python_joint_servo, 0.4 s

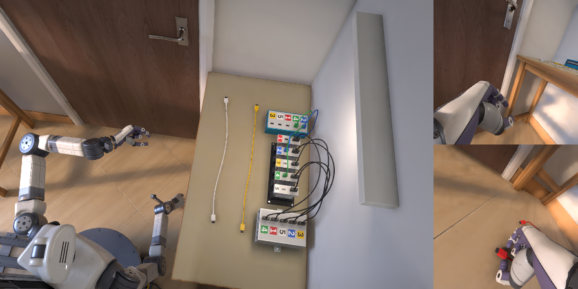R joints 16 5 -35 62 -20 -49 58, 547 -111 3, 0 -2 -100, 98 -22 0, 16, tips 17 25 106, 17 69 108, 7 43 74, -10 40 66, -21 39 60. L joints 93 40 -68 113 49 -62 109, 597 21 694, 34 -74 -58, -94 -27 -21, 10, tips 15 -29 124, 15 -64 125, 7 -44 74, -10 -40 66, -21 -39 60. Torso joints 135. Base. Camera 205 -489 2000, 37 17 -91, 49 -87 4
right.servo_j([0.275, 0.080, -0.608, 1.075, -0.346, -0.852, 1.018])
right.gripper.move(0.016)
right.move_thumb(0.017, 0.025, 0.106)
right.move_index(0.017, 0.069, 0.108)
right.move_middle(0.007, 0.043, 0.074)
right.move_ring(-0.010, 0.040, 0.066)
right.move_little(-0.021, 0.039, 0.060)
left.servo_j([1.619, 0.702, -1.189, 1.980, 0.856, -1.088, 1.906])
left.gripper.move(0.010)
left.move_thumb(0.015, -0.029, 0.124)
left.move_index(0.015, -0.064, 0.125)
left.move_middle(0.007, -0.044, 0.074)
left.move_ring(-0.010, -0.040, 0.066)
left.move_little(-0.021, -0.039, 0.060)
torso.move(0.135)
base.move(0.000, 0.000, 0.000)

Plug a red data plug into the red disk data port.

right.servo_j([0.284, 0.068, -0.608, 1.016, -0.368, -0.810, 1.043])
right.move_thumb(0.016, 0.026, 0.106)
right.move_index(0.017, 0.068, 0.108)
right.move_ring(-0.010, 0.041, 0.066)
left.servo_j([1.618, 0.702, -1.189, 1.979, 0.856, -1.086, 1.906])
left.gripper.move(0.011)
left.move_thumb(0.014, -0.029, 0.124)
left.move_middle(0.006, -0.044, 0.074)
left.move_ring(-0.010, -0.040, 0.065)
